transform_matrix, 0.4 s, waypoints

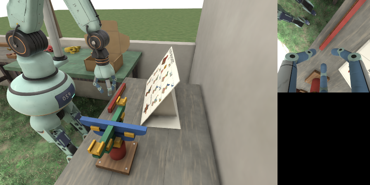R 356 4 129, 1 -2 -100, 99 16 0, 46, tips 0 -31 146, 27 15 146, -27 15 146. Base. Camera 665 -527 527, -22 79 -57, 97 25 -3
matrix: -0.157 0.988 0.007 0.356 0.987 0.157 -0.018 0.004 -0.019 0.004 -1.000 0.129; gripper: 0.046; thumb: 0.000 -0.031 0.146; index: 0.027 0.015 0.146; middle: -0.027 0.015 0.146
base: 0.000 0.000 0.000

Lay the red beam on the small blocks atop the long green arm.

matrix: -0.023 1.000 -0.005 0.369 1.000 0.023 -0.005 0.111 -0.004 -0.005 -1.000 0.082
